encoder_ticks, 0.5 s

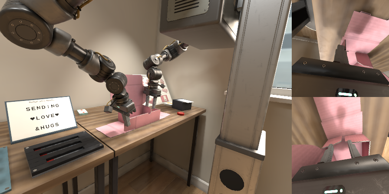R joints 66 19 -109 103 -68 -33 82, 398 -134 76, 9 0 -100, -100 0 -9, 46. L joints 54 37 -110 114 -35 -36 55, 312 136 51, 5 -34 -94, 100 0 6, 0. Torso joints 916. Base. Camera -147 540 299, 65 -74 -19, -75 -66 5
2799,2262,806,3219,1279,1672,2985,46,2661,2464,796,3345,1644,1633,2670,0,916,0,0,2048

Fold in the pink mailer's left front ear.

2789,2263,802,3202,1293,1676,2964,49,2706,2376,816,3244,1595,1702,2722,0,915,0,0,2048
